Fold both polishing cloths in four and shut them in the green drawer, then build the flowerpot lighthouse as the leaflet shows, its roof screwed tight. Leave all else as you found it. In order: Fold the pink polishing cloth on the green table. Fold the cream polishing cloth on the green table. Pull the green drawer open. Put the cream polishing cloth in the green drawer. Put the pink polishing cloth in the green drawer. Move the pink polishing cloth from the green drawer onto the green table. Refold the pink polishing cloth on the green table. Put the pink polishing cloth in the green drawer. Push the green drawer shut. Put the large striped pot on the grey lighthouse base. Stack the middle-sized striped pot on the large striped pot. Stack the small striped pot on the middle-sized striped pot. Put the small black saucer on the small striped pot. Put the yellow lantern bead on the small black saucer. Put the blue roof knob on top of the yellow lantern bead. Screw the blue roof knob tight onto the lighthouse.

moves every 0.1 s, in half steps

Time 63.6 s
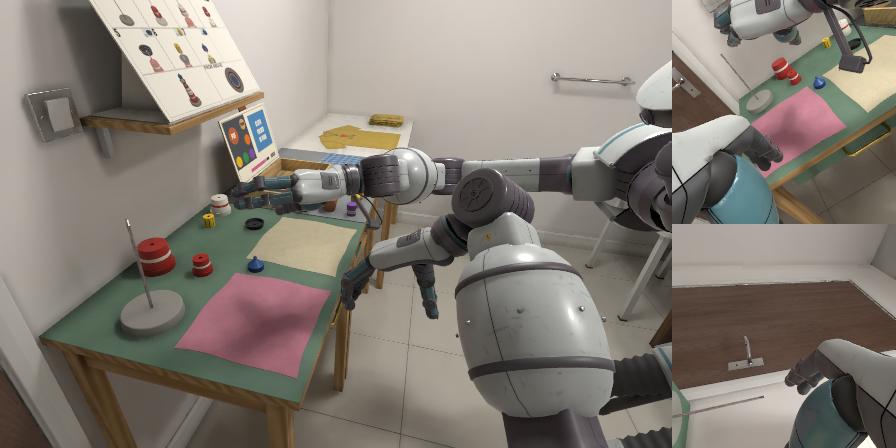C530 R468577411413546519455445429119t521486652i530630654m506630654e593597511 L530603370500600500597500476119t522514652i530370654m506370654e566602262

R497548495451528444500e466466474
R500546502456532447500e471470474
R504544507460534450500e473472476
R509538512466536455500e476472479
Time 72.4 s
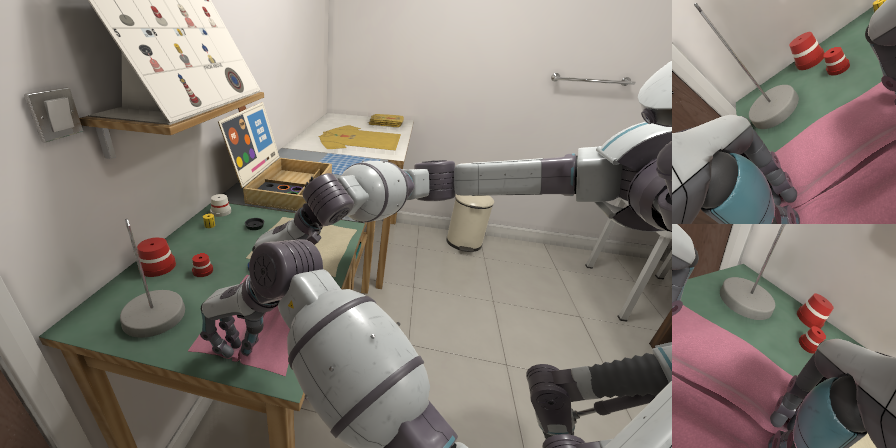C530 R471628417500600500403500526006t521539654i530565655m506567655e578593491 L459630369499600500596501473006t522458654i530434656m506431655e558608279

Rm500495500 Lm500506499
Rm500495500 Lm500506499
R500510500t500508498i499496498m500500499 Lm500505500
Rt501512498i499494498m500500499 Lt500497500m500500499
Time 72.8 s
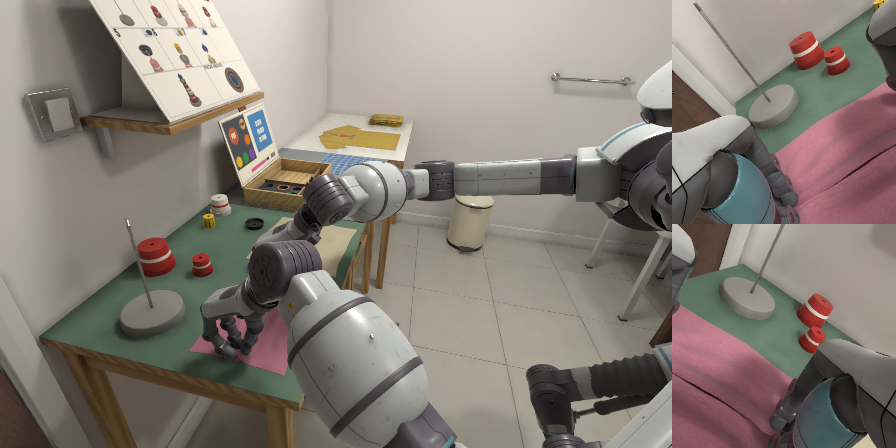C530 R471629417500600500403500526001t521540653i530561654m506561654e578593491 L459630369499600500596501473000t522458653i530439654m506437655e558608279

R500508500t501516496i499492497m500499498 Lt500492499i500503499m500501499
Ri500495498 Lt500488497i500506498m500502498
L498510499t501487496i500508497
Ri500494498 Lm500503499
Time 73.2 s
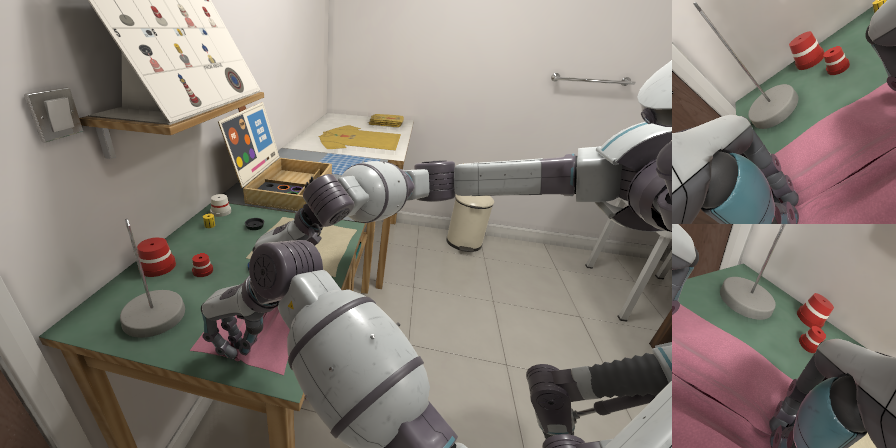C530 R471629417500600500403500526000t522545653i530559654m506562653e578593491 L459630369500600500596501473000t522455653i530439654m506438653e558608279

R498510500
hold
hold
Lm500502499
R494496501 L494498501
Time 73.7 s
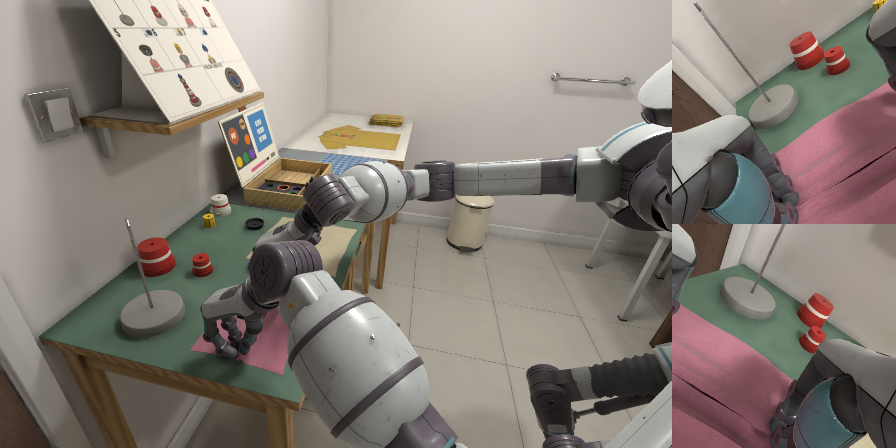C530 R471629417500600500403500526000t522545652i530558653m506562653e578593491 L459630369499600500596501473000t522455653i531439654m506439653e558608279

R488474503 L487474505
R481448507 L477448508498498499500
R473428509 L470430512t501492498
R460420512500502500500e476448479 L461420516
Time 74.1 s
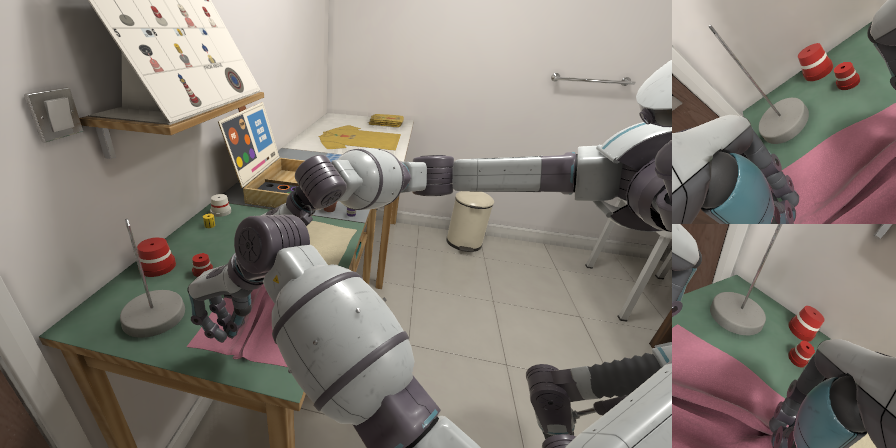C530 R466617418500600500403500526000t520546652i530558653m506561652e576588490 L453619371500600499597499474000t520452652i531440654m506440653e553604284

R446416514e472440470 L446416516
R446426514e476446469 L446426514m500499500
R457444511m500499500 L457444511i499504498m500499500
R475466506 L475466508m501500500
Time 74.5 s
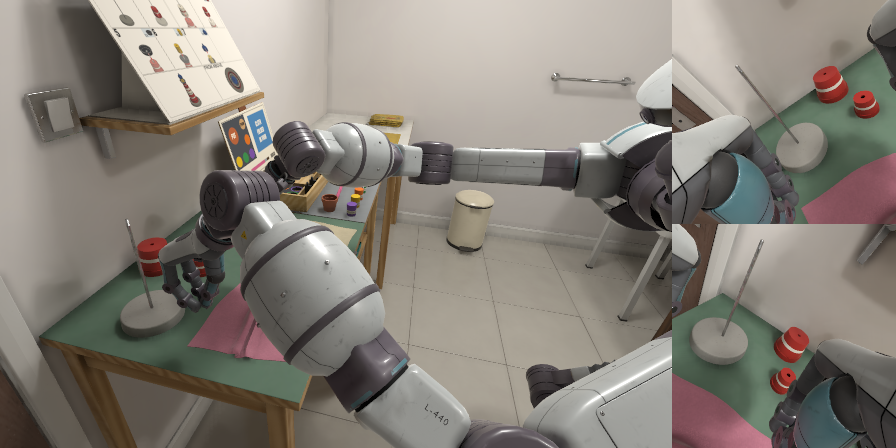C530 R456603421501600500404501527000t520546652i530558653m506560652e571577483 L443605373501600499597499474000t520451652i530439654m506439653e546595294

Ri500497498m500500501 L491484504500500502500m500501500
R498498500i500498498 Lt501500500i500501499m500499501
Rt502510497i499498498 L500502498t501502501i500499500m499498501
Rt502508498i499500499m500501500
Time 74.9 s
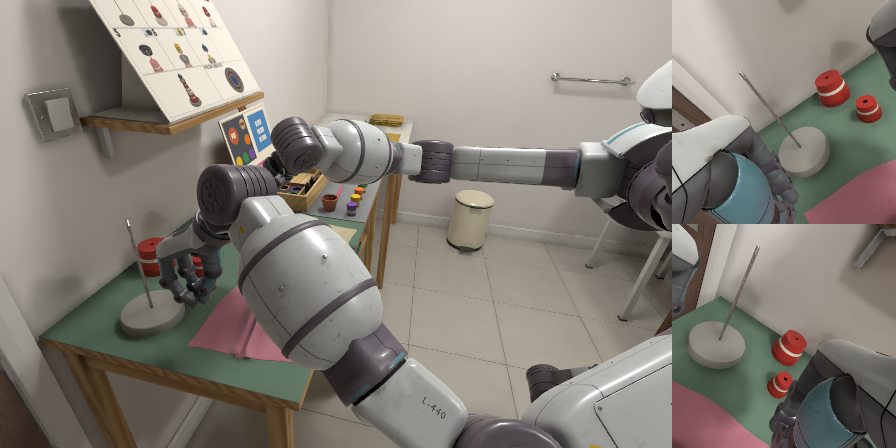C530 R455602421500600500404500527000t520546652i529558653m506560653e571576483 L443604374500600500597500474000t520452652i530437654m506438654e545594295

Rt501501500i500504501m500503501 Lt501501500
R502502500i501507502 L504502499t501501500m500499500
R512514499500496500500t501496500i501509502m500508501 L518512497500496500500t501505500i500494501m500493501
R524528496500492502500t501487501i501520503m500517501 L534524495500494500500t501514501i500482501m500487500
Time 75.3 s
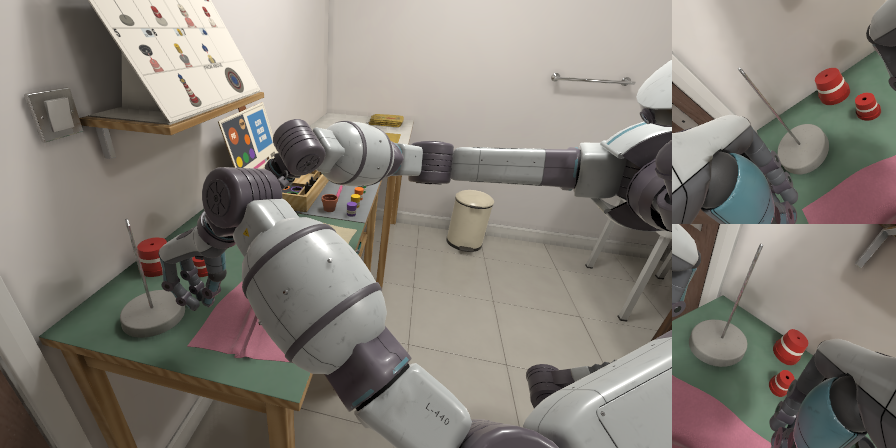C530 R457604421500600500403500525000t520544653i530561654m506566654e571577484 L445605373500600500597500476001t521455652i530434655m506434654e546595294

R532538496500490502500t501481501i501528501m500523501 L547532496500492502500t500520501i499478501m500475501
R536540495500488502500i500523500m500515499 L550536495500492502500t500517501m500480500e523526461
R532542496500490500500t500491500i500516500m500512500 L552538493500490500500t500510500i500487499m500486500
R526540497500492500500i500506499e516520523 L548538494500492500500
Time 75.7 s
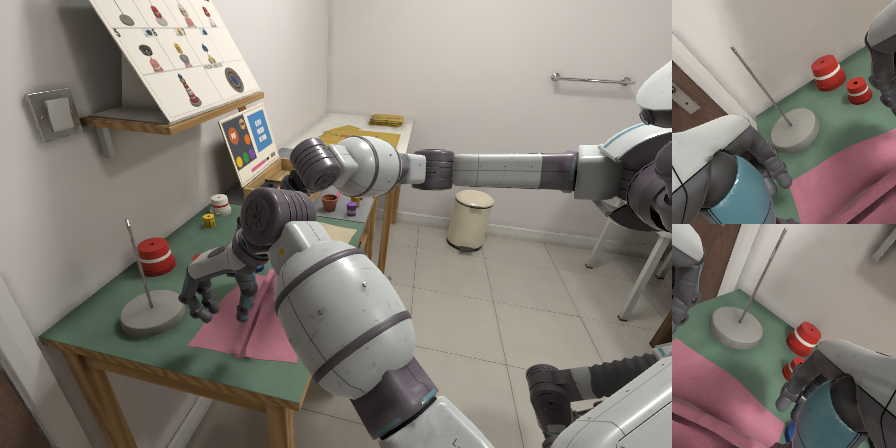C530 R464612420498600500402498517040t521526654i530588656m506586654e575584490 L456613372498600500598502482041t521473653i530413655m505411654e551600286

R518536497500494500500t501500500i500502499 L536538497502494500500m500498500
R512534499500496500500 L524536498502496500500
R506534499 L512538499
R502532500 L506538499
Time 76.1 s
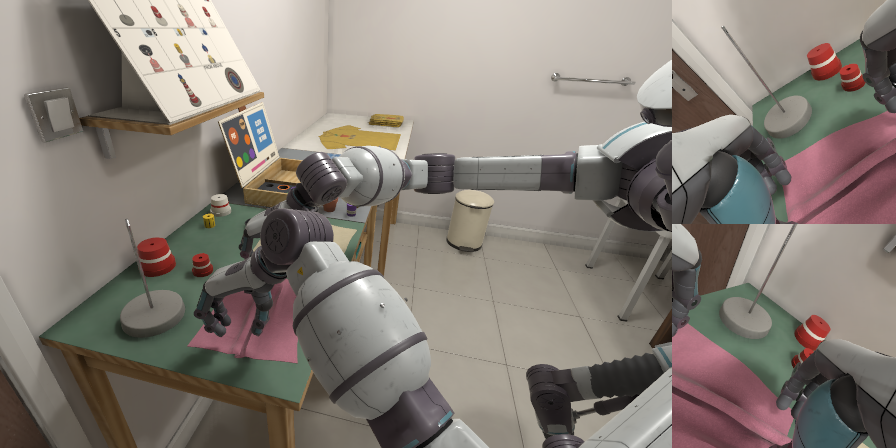C530 R466619420498600501401498515042t522527654i530589655m506589655e578588493 L461621372498600501599502485044t521474653i530410654m505410654e555605282

R502534500 L502538500
R500532500 L500538500
R500530500 L500536502500498500500
R500528500 L500530500
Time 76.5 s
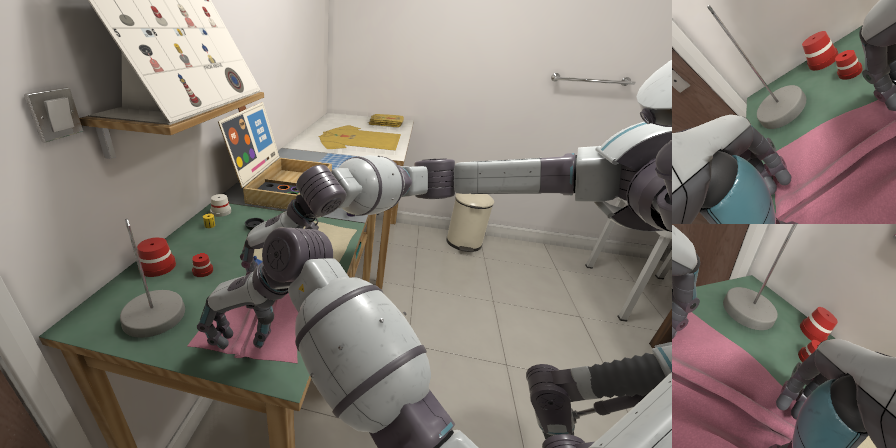C530 R466626420498600500401498515042t522527654i530589655m506589655e579592492 L461629372498600500599502485044t521474653i530410654m505410654e557609282

R500516500 L500518500
R500504500 L500506500
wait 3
L500504500
L500506500
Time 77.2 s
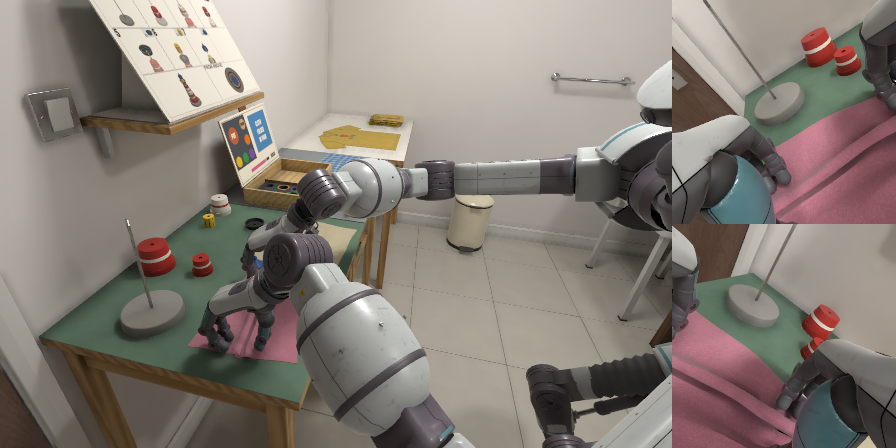C530 R466628420498600500401498515042t522527654i530589655m506589655e579593492 L461630372498600501599502485044t521474653i530410654m505410654e557610282

L500508500
hold
hold
Lt501501500
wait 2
L498508500500500498500t501501501
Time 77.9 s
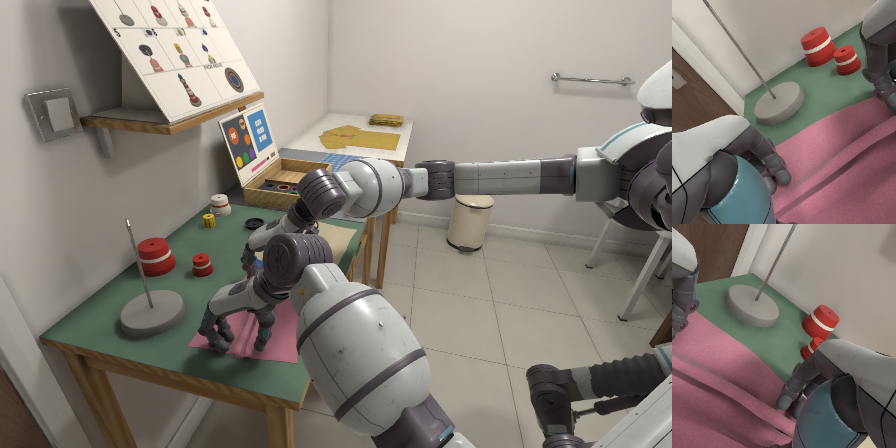C530 R466627420498600500401498515042t522527654i530589655m506589655e579593492 L461630372499600501599501485044t521474653i530410654m505410654e557610282

L498508500499500496500
L498508500499500496500
hold
Lm501499500
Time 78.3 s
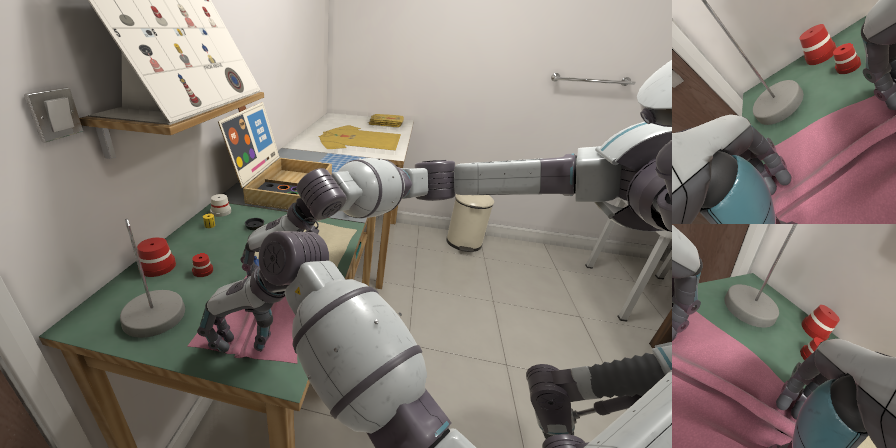C530 R466627420498600500401498515042t522527654i530589655m506589655e579593492 L461630372501600500599499485044t521474654i530410654m506411654e556610283

hold
Lt501501500m501498501
hold
Li499500501
Lt500495499i500503500m499502500
L500510500t500494500i500505500m499504500
Li500506500m499505500
L501510498t500496500m500505500
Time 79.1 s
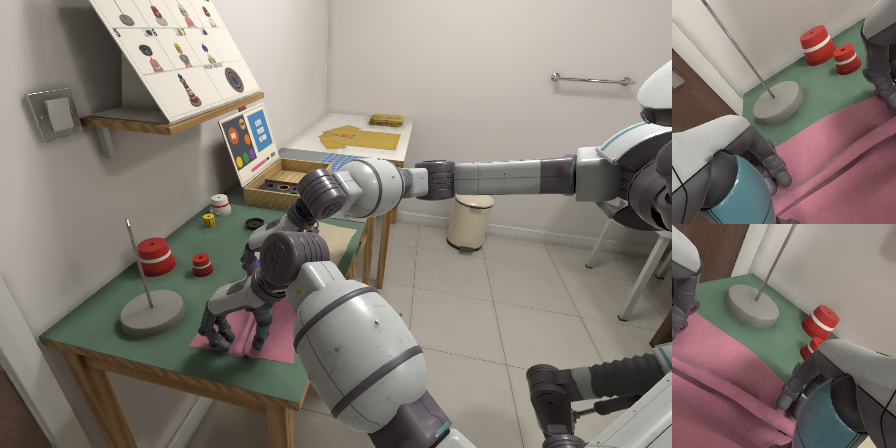C530 R466627420498600500401498515042t522527654i530589655m506589655e579593492 L461630372500600500599500485037t521471653i530413655m506413654e556610283

Lt500495500i500505500m500505500
Lt500495500i500506500m500505500
L500512498t500495500i500506500m500505500
Lt500495500i500506500m500505500
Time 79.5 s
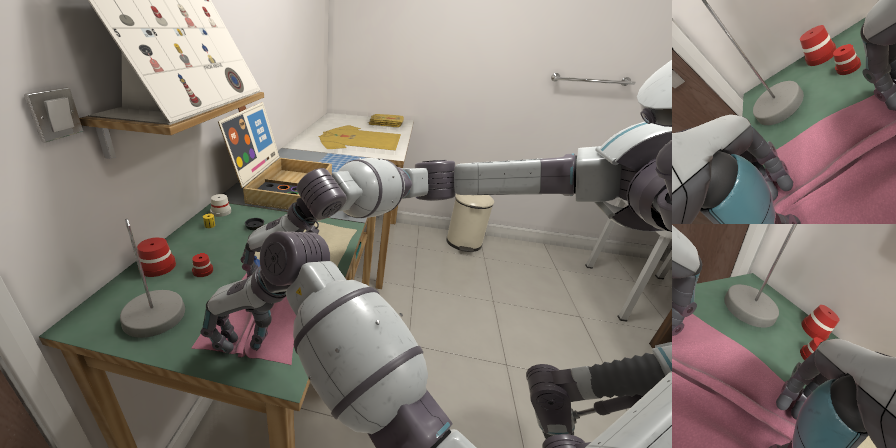C530 R466627420498600500401498515042t522527654i530589655m506589655e579593492 L461630372500600500599500485026t521466654i530419655m506419654e556610283

Lt500495500i500506500m500505500
Lt500495500i500507500m500505500
L501510498t500495499i500507499m500505500
Lt500494499i500507499m500505500
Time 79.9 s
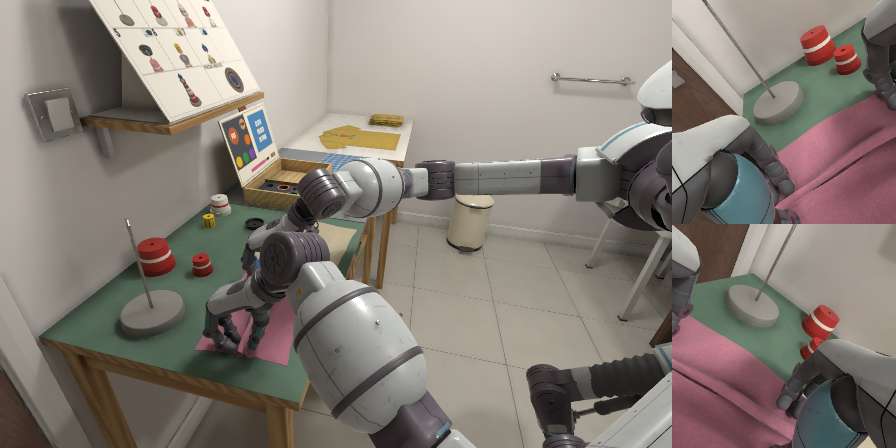C530 R466627420498600500401498515042t522527654i530589655m506589655e579593492 L461630372500600500599500485015t521461653i530426655m506425654e557610283

Lt500495500i500506500m500505500
L500510500m500505500
Lt500496500i500505500m500505500
Lt500495500i500506500m500505500
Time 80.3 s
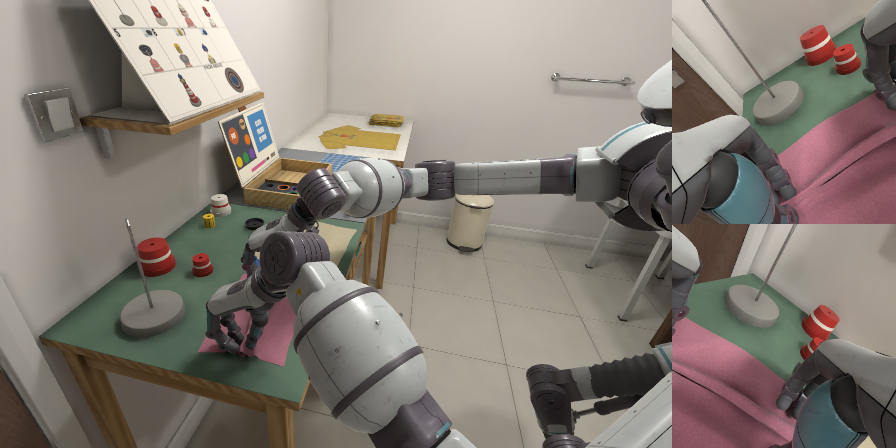C530 R466627420498600500401498515042t522527654i530589655m506589655e579593492 L461630372500600500599500485005t521457654i530432655m506431654e556610283

Lt500494500i500506500m500505500
L500512498t500494500i500507499m500505500
Lt500497499m500505500
L500512498t500493498i500506498m500502499
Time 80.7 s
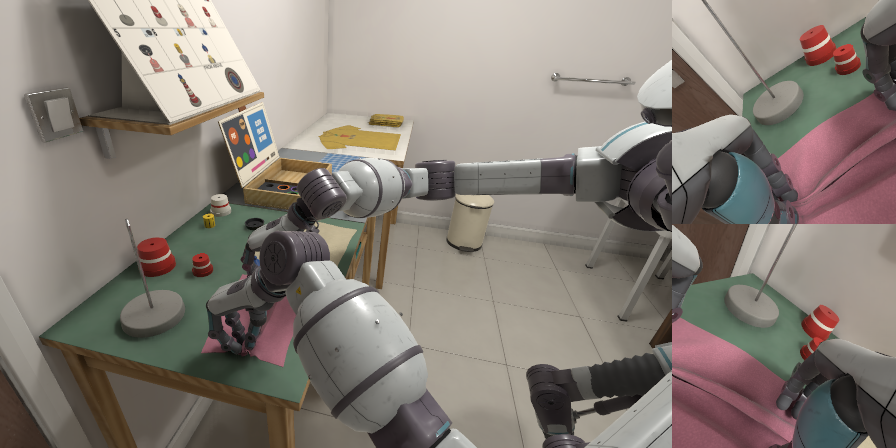C530 R466627420498600500401498515042t522527654i530589655m506589655e579593492 L461630372501600500599499485000t521456655i530435656m505436655e556610283

Lt501487496i500509497m501503498
Lt501482495i499511496m501504498
L500510498i499512496
Lt501482495
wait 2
Rt500504500i500498500m500498500
Rt500507500i500495500m500495500
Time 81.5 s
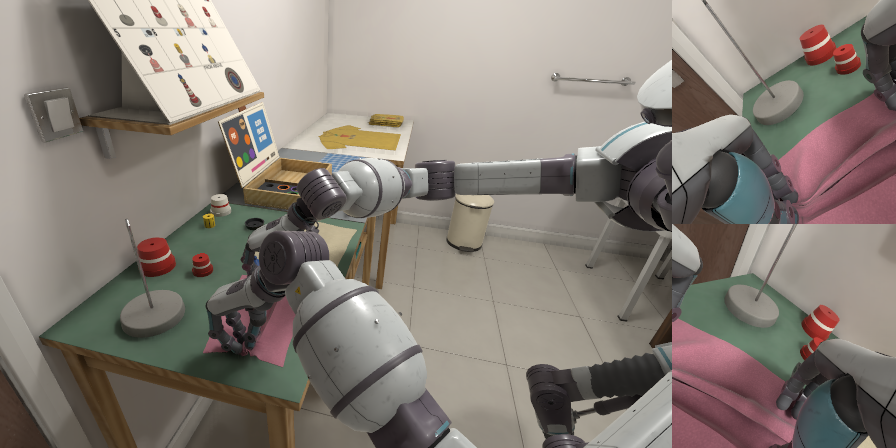C530 R466627420498600500401498515041t522527654i530589655m506589655e579593492 L461630372501600500599499485000t521456655i530437655m506437655e556610283

Ri500495500m500495500
Rt500506500i500495500m500495500
Rt500505500i500495500m500495500
Rt500504500i500495500m500495500
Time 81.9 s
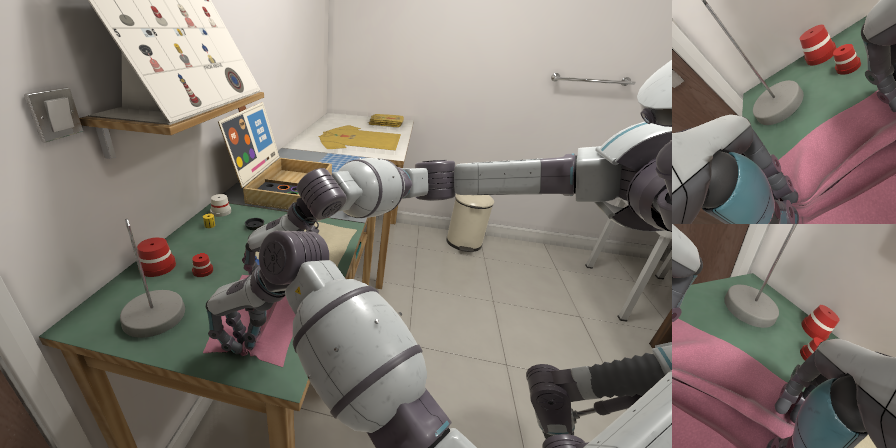C530 R466627420498600500401498515027t522535654i530583655m506582655e579593492 L461630372501600500599499485000t521456655i530437655m506437655e556610283

Rt499505500i500494500m500495500
Rt499505500i500494500m500495500
Rt500505500i500494500m500495500
Rt500505500i500494500m500495500
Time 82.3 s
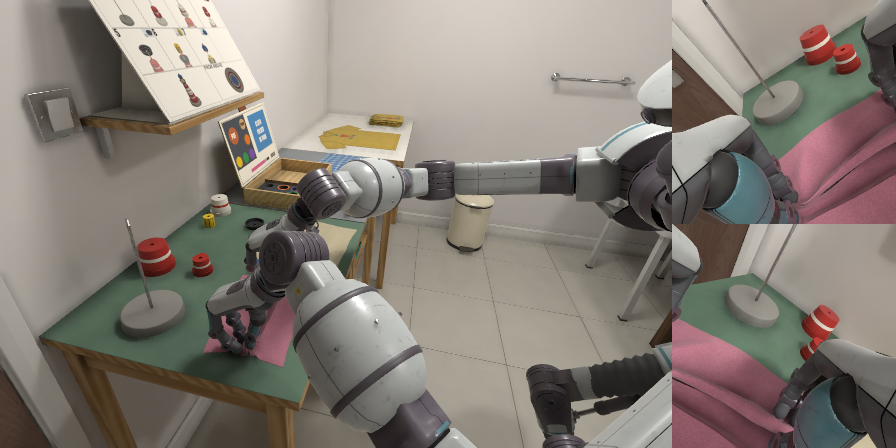C530 R466627420498600500401498515015t521541654i530576655m506576655e579593492 L461630372501600500599499485000t521456655i530437655m506437655e556610283

Rt500505500i500494500m500494500
Rt500505500i500494500m500494500
Rt500506500i500494500m500494500
Rt500506500i500494500m500494500
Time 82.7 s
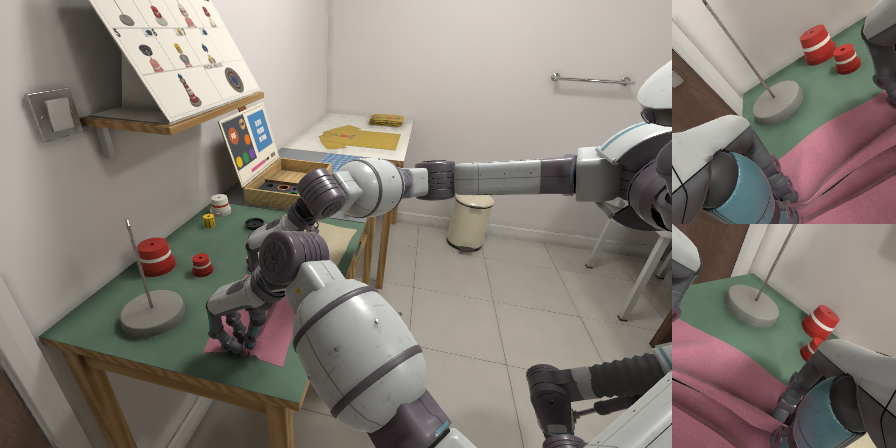C530 R466627420498600500401498515002t522546654i530569655m506569655e579593492 L461630372501600500599499485000t521456655i530437655m506437655e556610283

Rt500506500i500493500m500494500
Rt500506500i500493499m500494500
Rt500506499i499495499m500499499
Rt500510497i499493498m500498499
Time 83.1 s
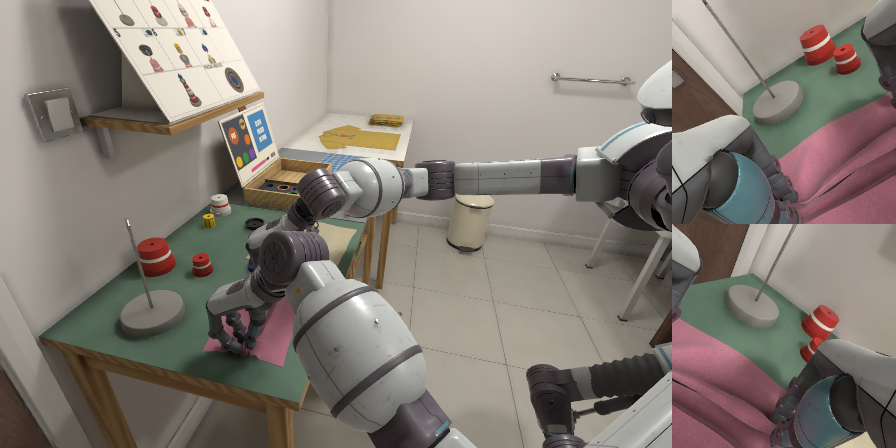C530 R466627420498600500401498515000t521548655i531566656m506564655e579593492 L461630372501600500599499485000t521456655i530437655m506437655e556610283

Rt501516495i499489496m501496498
Rt502518494i499487495m501494498
hold
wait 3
R498504500
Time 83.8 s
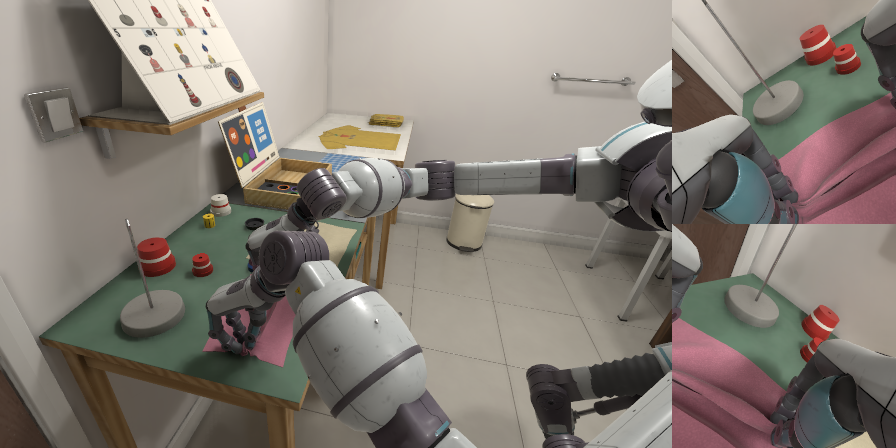C530 R466627420498600500401498515000t521549655i530566656m506563655e579593492 L461630372501600500599499485000t521456655i530437655m506437655e556610283

hold
hold
hold
R498496499 L500502500
R498488499e496486501 L500494500500502498500
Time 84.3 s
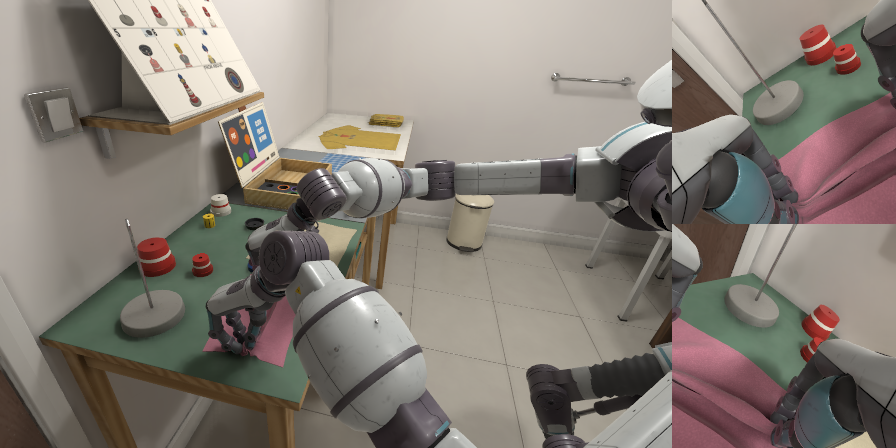C530 R466627420498600500401498515000t521549654i530566656m506563655e579593492 L461630372501600500599499485000t521456655i530437655m506437655e556609283

R498482499 L498484500
R501476498500502500500 L494474500500504500500
R503472497500506498500 L488468501500508502500
R503468495500510498500 L482468501500510502500
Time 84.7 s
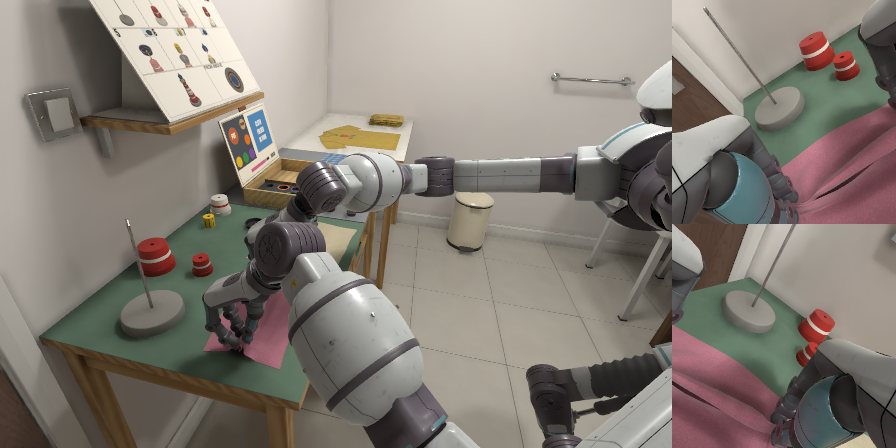C530 R466622419499600500401499517000t521549654i530566656m506563655e578590492 L459625372501600500598499482000t521455655i530437655m506436655e555607284

R503470495500512498500 L482470501500510500500
R503474495501510498500 L484474500500510500500
R501484498501506498500 L490484501
hold
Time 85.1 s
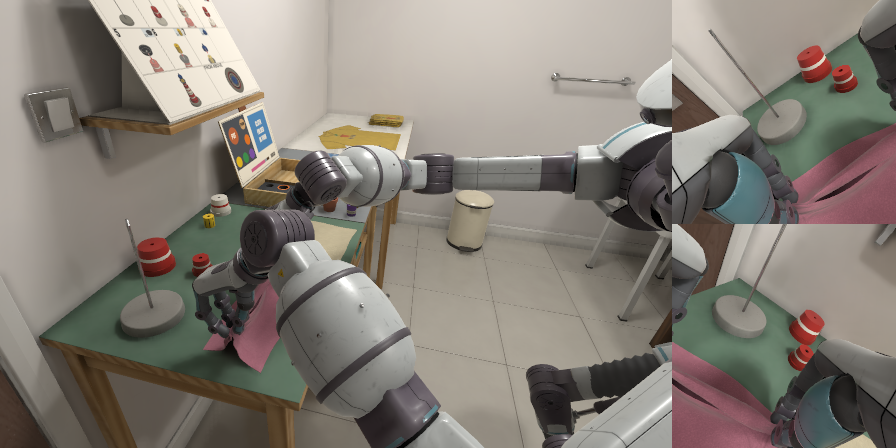C530 R467617418500600500403500524000t521549654i530566656m506563655e576587490 L456620372501600500597499476000t521455655i530437655m506436655e553604285

hold
L500500502
hold
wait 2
R502500500
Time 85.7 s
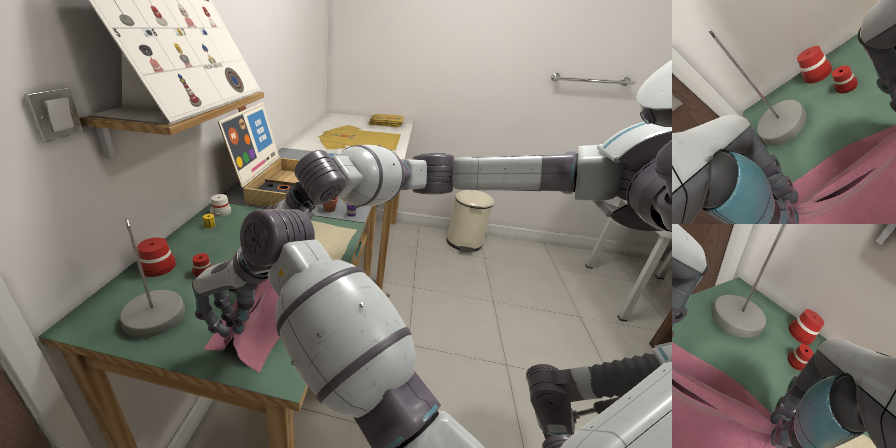C530 R467617418500600501403500524000t521549654i530566656m506563655e576587490 L456620372501600500597499476000t521455655i530437655m506436655e553604285

hold
hold
hold
R488484503 L488484503
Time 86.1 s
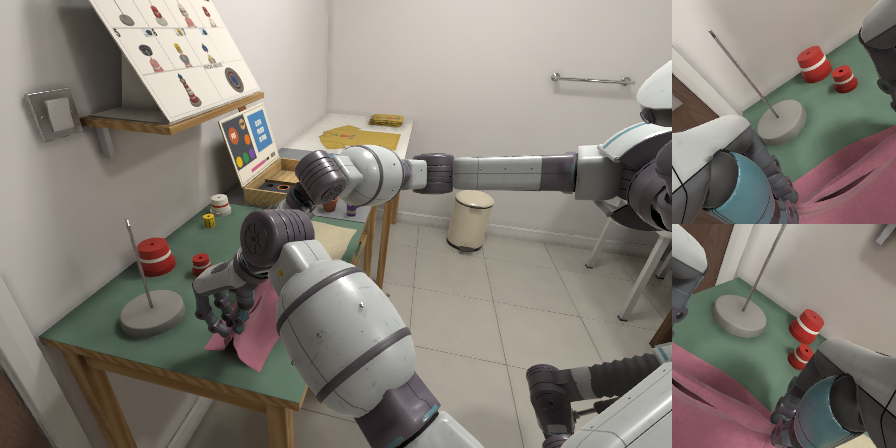C530 R467617418500600501403500524000t521549654i530566656m506563655e576587490 L456620372501600500597499476000t521455655i530437655m506436655e553605285

R477470506 L477468506
R469458508498502500500e486468487 L469456508
R467458508 L467456508
R466456511 L465452509500502502500
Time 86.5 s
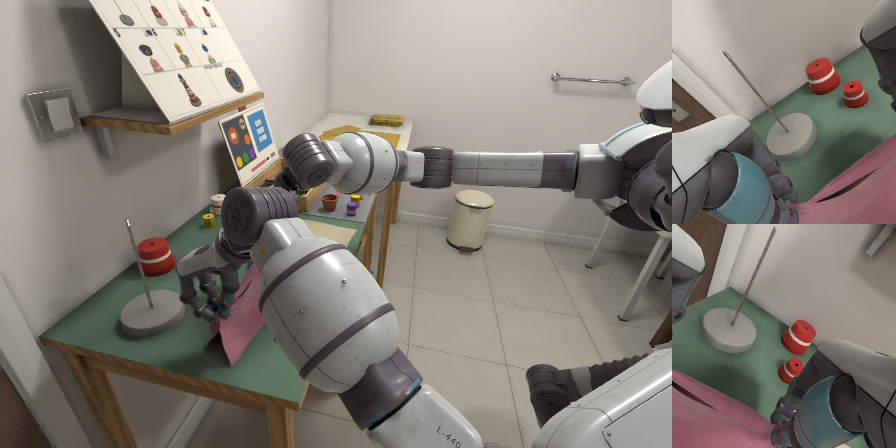C530 R460608420501600500403501524000t521549654i530566656m506563655e573581487 L449611374501600500597499476000t521455655i530437655m506436655e549600291

R467458508 L467454508
R473464507 L471460507499500502500
R477470506 L477470508e486474518
R487484505 L486482503
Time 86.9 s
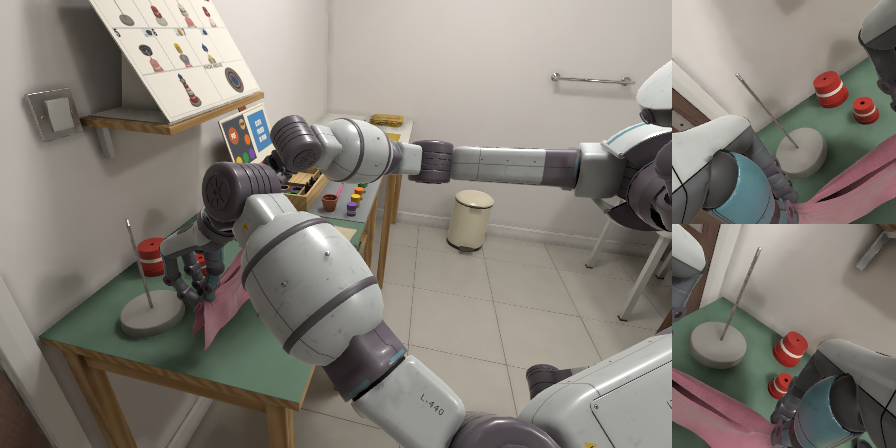C530 R455601422501600500403501524000t521549654i530566656m506563655e571576483 L443603375500600499597500475000t521455655i530437655m506436655e545594296

hold
hold
hold
R500500500
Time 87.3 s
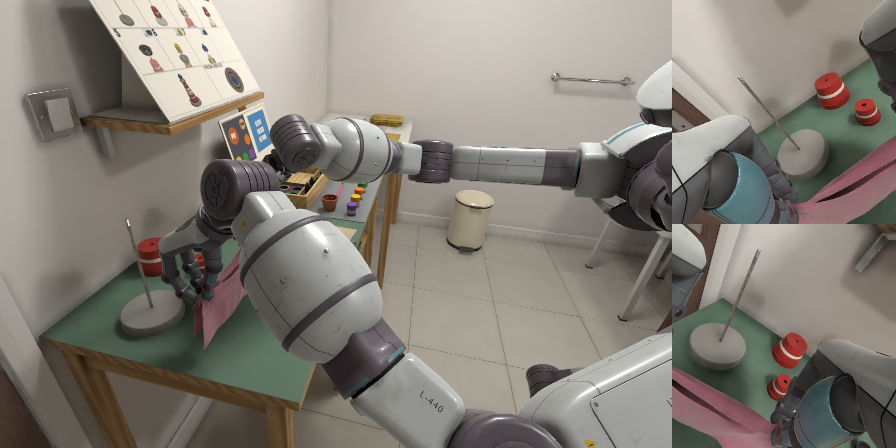C530 R455601421500600500403500524000t521549654i530566656m506563655e570576483 L443603375500600499597500475000t521455655i530437655m506436655e544593296

hold
hold
hold
hold
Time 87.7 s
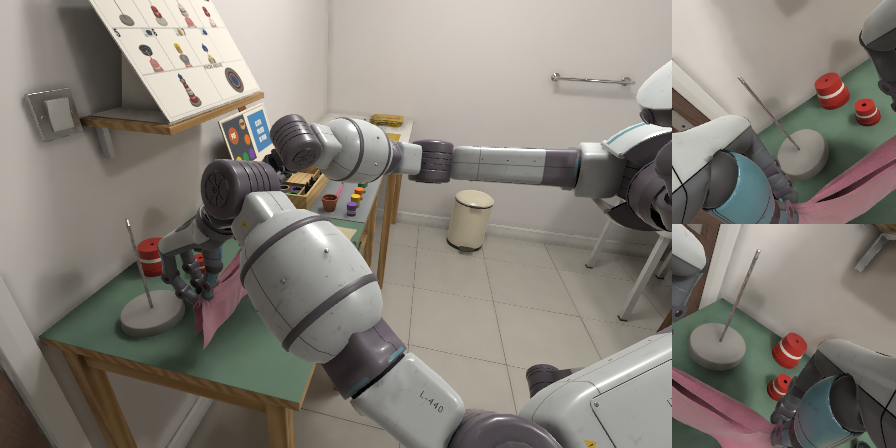C530 R455601422500600500403500524000t521549654i530566656m506563655e570576483 L443603375500600499597500475000t521455655i530437655m506436655e544593296

hold
hold
R521498493501502506500 L516510498503502505500
R544496487502506510500 L530520496505506511500
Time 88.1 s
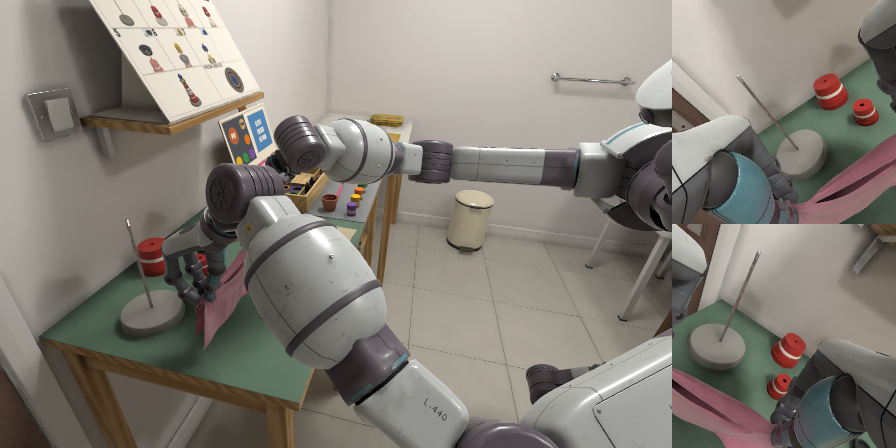C530 R458601421497600500403497526000t521549654i530566656m506563655e571576484 L445604375497600501597503474000t521455655i530437655m506436655e545595295

R559500481503506512500e518514537 L539530492505506513500
R562506482503506512500e520514536 L541530492505506513500
R560516485505506511500e518520530 L543536489505506511500
R556524484505506511500e519524526 L541534490503504512500
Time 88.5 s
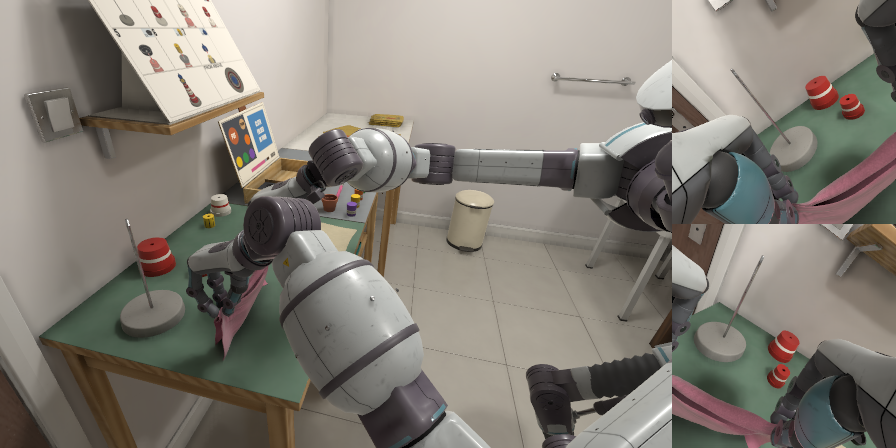C530 R470602417488599504405487530000t521549655i530566656m506563655e575580492 L454611373487599504594513470000t521455655i530437655m506436655e553603284

R552532485505504511500 L543536489503504512500
R550538487504504509500 L543532491505504511500
R547542488504504509500 L545534489504504509500
R545544489503504512500 L543532489504502509500
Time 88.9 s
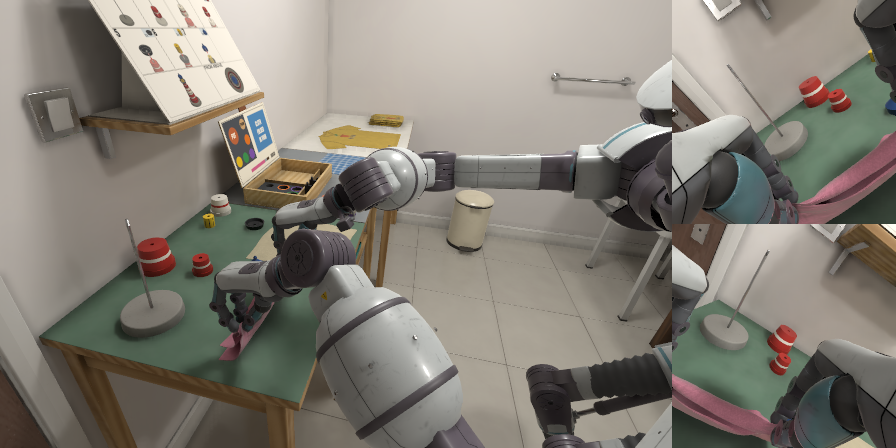C530 R480610414479598507408478532000t521549655i530566656m506563655e579587496 L463618371479597507592522468000t521455655i530437655m506436655e562609273

R545546489505502511500e516528514 L542532487504502509500
R543548489505502511500e516526513 L542532487505504511500
R541548490505502511500e515530509 L543532489505504513500
R541548490505504511500e514534507 L543534489505502513500e546514455
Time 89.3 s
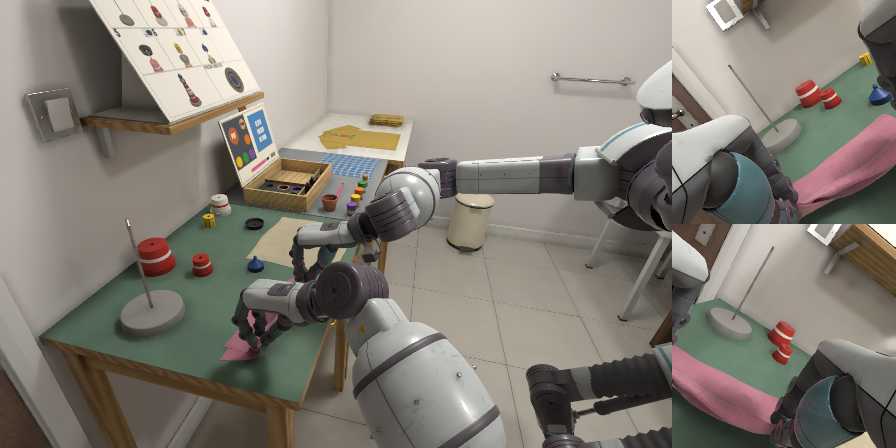C530 R489620412470595511411469533000t521549655i530566656m506563655e583594499 L471624369470595511589532467000t521455655i530437655m506436655e571614264

R535544491505504511500e512526505 L536530489505502511500
R529538493504502509500i499487496m500496498e511524503 L529524491504502509500i499510496
R516522498503500505500t501509497i500494498m500502499 L516514496t501490496i499503499m500499499
R504508501500500502500t500495499i500510501m500512500 Lt500502498i500490500m500488499
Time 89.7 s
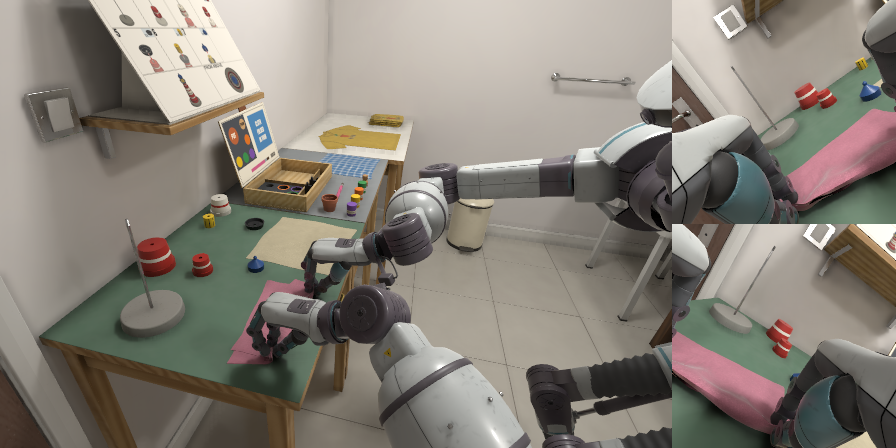C530 R493626411465593514414462533000t521549655i530566656m506564654e585599500 L476628368465593514587538467000t521456654i530437655m506435655e579616257

R500500500t500485499i500515499m500519501 Lt500511498i500481501m500486499
Rt500483499i500517499m500516500 L500502500t500513499i500481500m500486499
Ri500512499m500510500 Li500484500m500489501
Ri500505499 Li500494499
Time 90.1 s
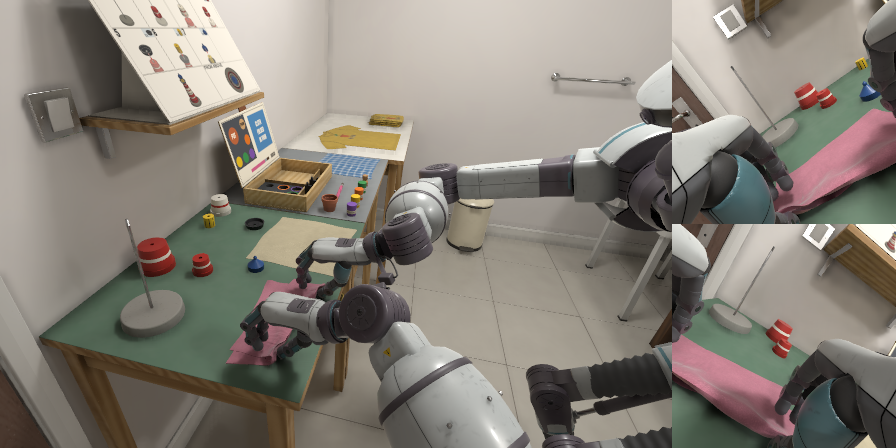C530 R494626411465593513414462533028t521535653i530583655m506582655e585599500 L476628368465593514587537467027t521465652i530417655m506419654e579616257

Rt500496500 Lt500504501i500499499
Rt500496500
Lt500504501
hold
Rt500497501
hold
Lt500504501
Lt500505501
R500498500 L500500500
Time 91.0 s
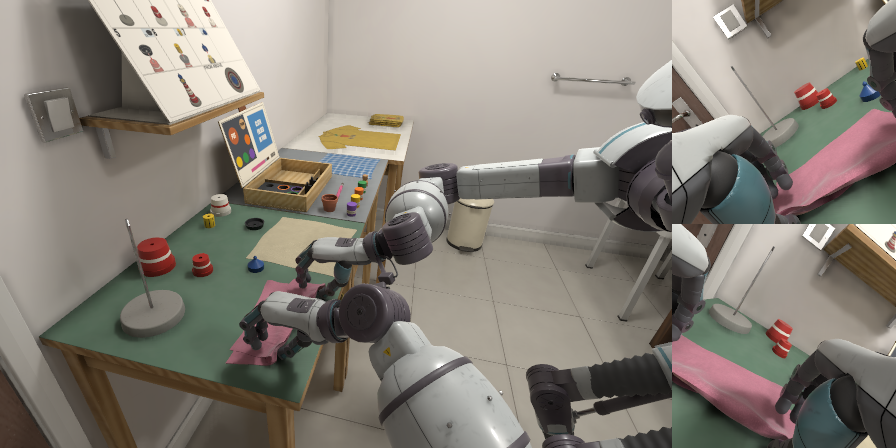C530 R494626411465593513414462533030t521533653i530583654m506583655e585599500 L476628368465593514587537467029t521466653i530417654m506417655e578616257

R506480499499500496500 L506482499497500497500
R512460497498500492500 L514462497496502493500
R514452497498500490500t500501500e489472499 L516450496496502493500t501500500
R512458499498500492500t500502500e489472497 L514458497496500493500t500497500
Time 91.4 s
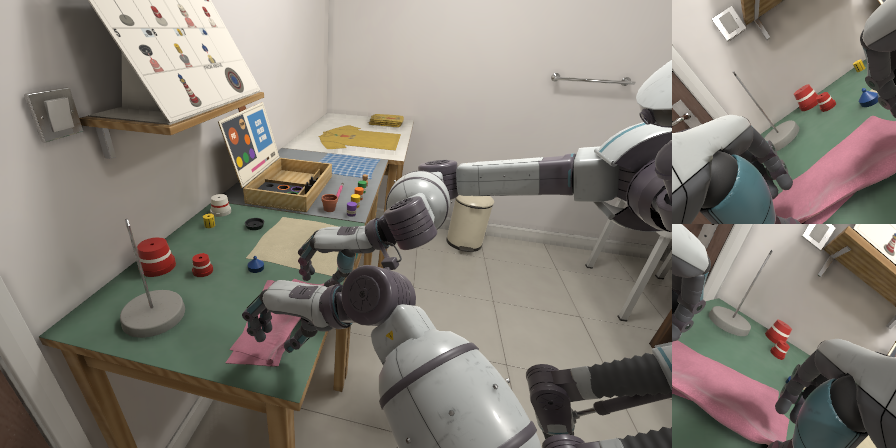C530 R496619411470595512412468534032t521531653i530583654m506583655e584596500 L479620367469594512588533466033t521470654i530417654m506417655e576612257

R506476499 L506476499
R502494500500500498500
hold
hold
Ri500501501
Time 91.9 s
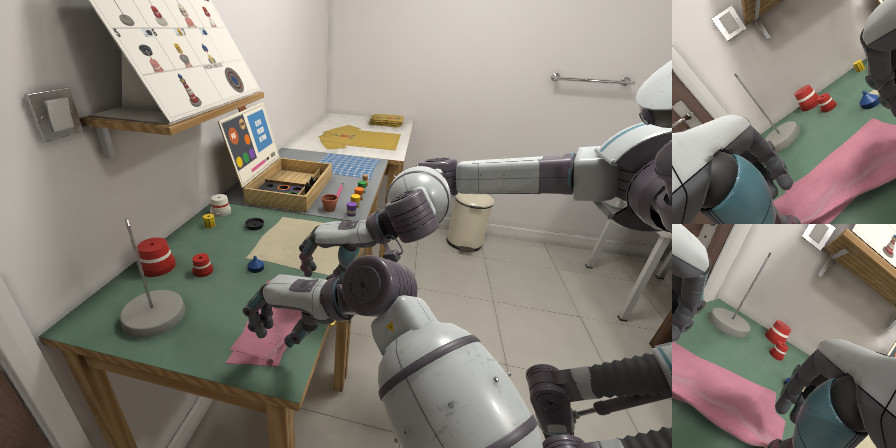C530 R497617410471595511411469534030t521533653i530583654m506583655e583594500 L479619367471595511589531466030t521467654i530417654m506417655e575611257

Rt518508500i501514502m500507502
Rt548529491i503545498m499535505 L500500500
Rt563552472i505574481m499574495
Rt548569453i506576466m500590475
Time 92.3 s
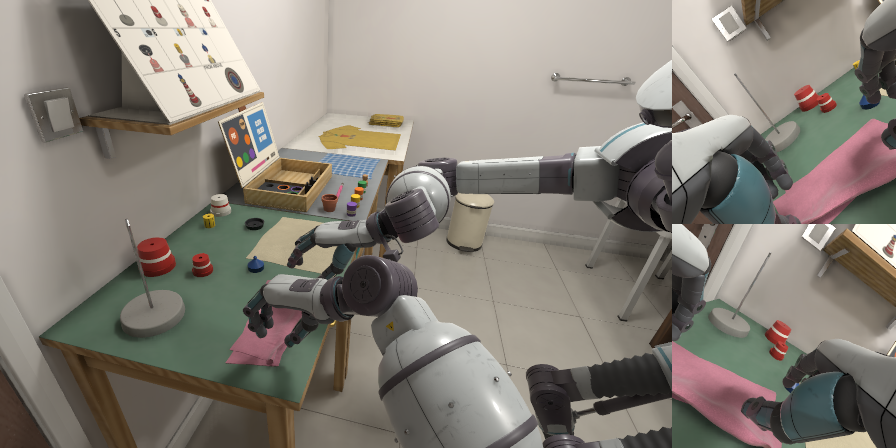C530 R497617410471595511411469534051t578567640i533640648m505635658e583594500 L479619367471595511589531466030t521467654i530417654m506417655e575611257

Rt507572445i505546472m501564473
Rt487550460i503520483
Rt487522483i501507492m501512490
Rt499499501i496493508m500498502
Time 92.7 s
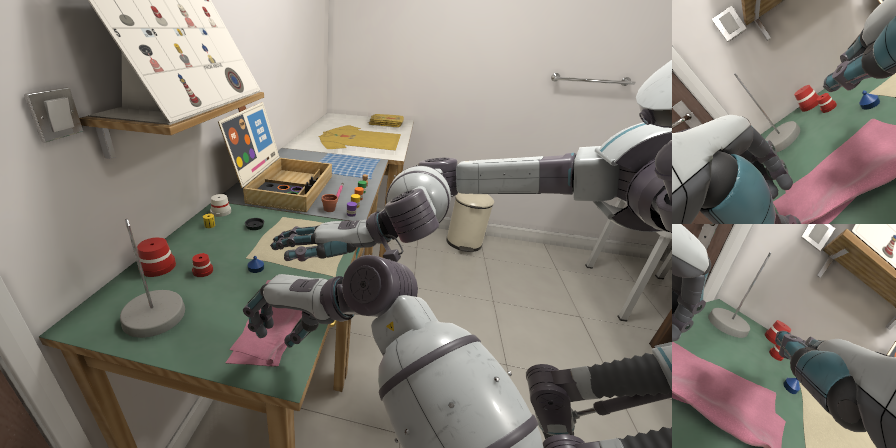C530 R497617410471595511411469534033t577626593i537674623m506684631e583594500 L480619367471595511589531466030t521467654i530417654m506417655e575611257

Rt497482512i489455530m499451522
Rt486466516i489413535m500391507
Rt469451510i493402521m502383463
Rt460447496i499427502m503422440
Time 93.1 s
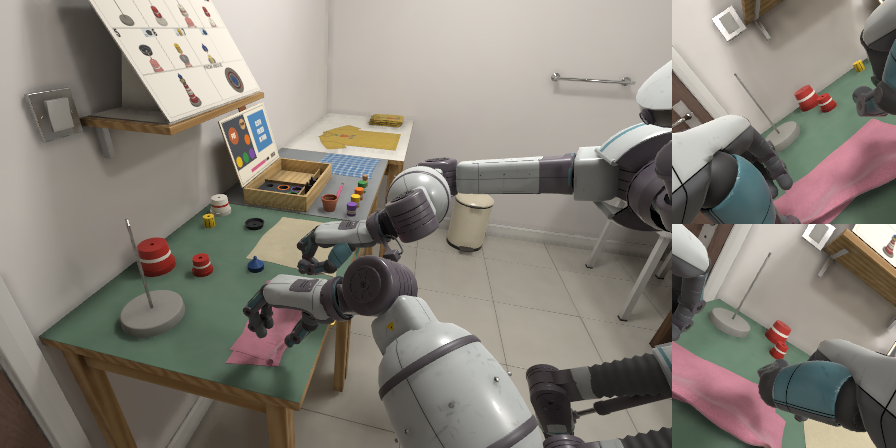C530 R497617410471595511411469534000t556587609i525583659m507566625e583594500 L479619367471595511589531466030t521467654i530417654m506417655e575611257

Rt470462493i500464495m502473452
Rt483481494i501488497
Rt490495495i501495498
R497502503t496498495i500497499
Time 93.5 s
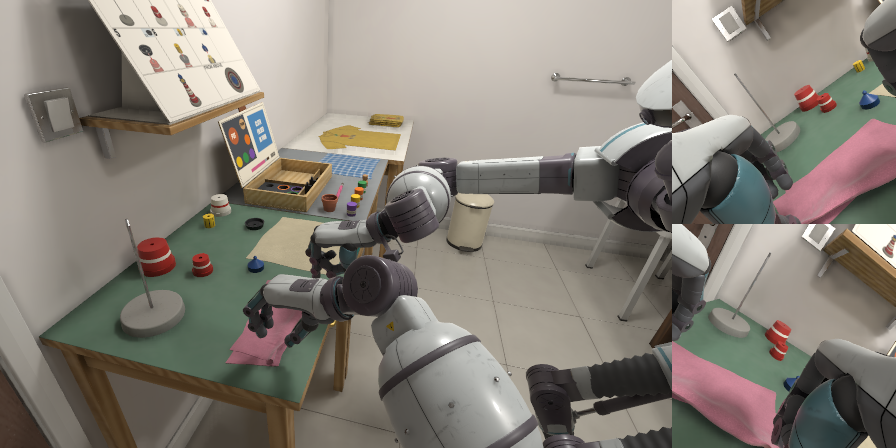C530 R497617410471595511411469534000t532557603i526562654m508555593e583594500 L480619367471595511589531466030t521467654i530417654m506417655e575611257

R484506517500496498500t497499496
R469510533499492496500t498498498i499502501
R459514543499488496500t498499499i500498499
R458518544497486497500e523496533
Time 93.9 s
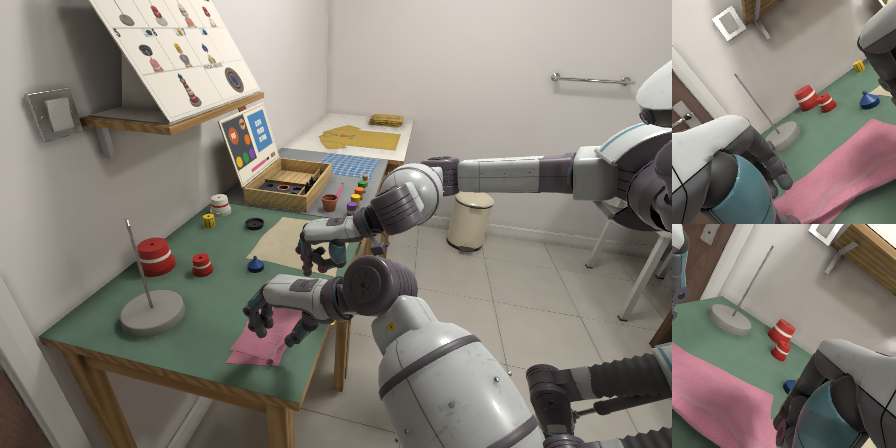C530 R490619417473596509408471528000t530554600i526561654m508555593e586594504 L479619367471595511589531466030t521467654i530417654m506417655e575611257

R464524538497488497500
R475528525500492498500i500501500
R487534514
R493532506
